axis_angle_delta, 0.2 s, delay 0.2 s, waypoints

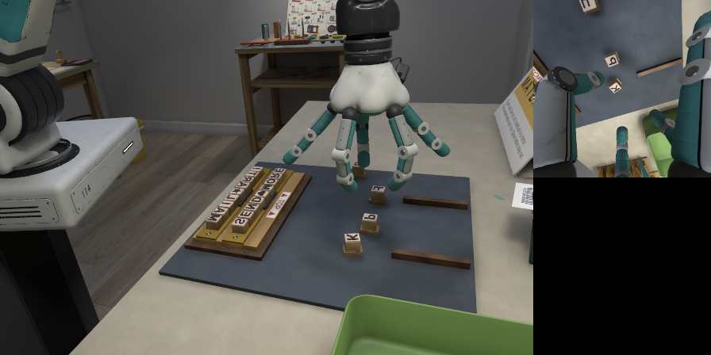R 616 -88 136, 0 -9 -100, 1 -100 9, 80, tips 0 -49 147, 110 -35 132, 28 39 147, -28 39 147, -111 -36 131. Base. Camera 546 -632 408, -12 89 -45, 99 9 -10

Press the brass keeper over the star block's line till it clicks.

position: 2.1 -0.6 4.2; rotation: 1.00 0.01 -0.01 4.6; gripper: 11.4; thumb: 0.0 -1.6 0.0; index: 0.4 -0.1 -0.4; middle: 1.0 1.4 0.0; ring: -1.0 1.4 0.0; little: -0.2 -0.1 -0.1
base: 0.0 0.0 0.0
